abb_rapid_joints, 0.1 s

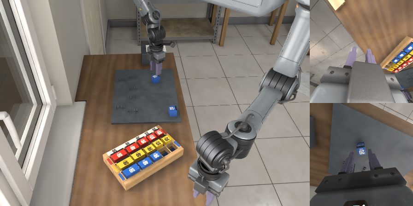R joints -27 71 -78 106 19 -31 93, -69 -385 89, 0 0 -100, 29 96 0, 39. L joints 5 -2 2 92 -21 -97 20, 460 214 204, 0 0 -100, 0 -100 0, 30. Torso joints 622. Base. Camera 895 374 946, -59 -46 -66, -63 78 1
T_ROB_R: MoveAbsJ [-27.2,71.2,-78.2,105.6,18.6,-31.5,93.1], vmax, fine, tool0;
T_ROB_R: g_MoveTo 39.5;
T_ROB_L: MoveAbsJ [5.3,-2.4,1.5,91.6,-21.1,-97.3,19.8], vmax, fine, tool0;
T_ROB_L: g_MoveTo 30.3;
Set_torso [622.0];
Set_base [0.0,0.0,0.0];

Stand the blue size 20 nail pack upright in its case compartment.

T_ROB_R: MoveAbsJ [-27.2,70.8,-78.2,105.0,18.9,-31.4,92.9], vmax, fine, tool0;
T_ROB_L: MoveAbsJ [5.2,-2.3,1.4,91.7,-21.1,-97.2,19.9], vmax, fine, tool0;
Set_base [0.0,-0.2,0.0];
